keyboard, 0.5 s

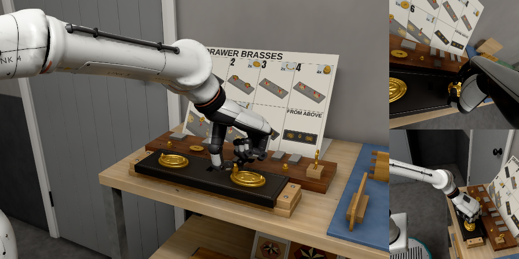R 81 410 780, 0 100 0, 86 0 50, 2, tips 24 49 154, 26 83 157, 9 63 96, -14 59 87, -31 58 78. Base. Camera 471, -1 37 93, 100 3 0

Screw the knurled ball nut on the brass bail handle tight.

> x2 thumb -12 10 0 index 12 -9 0 middle 0 0 4 ring 0 0 4 little 0 0 3
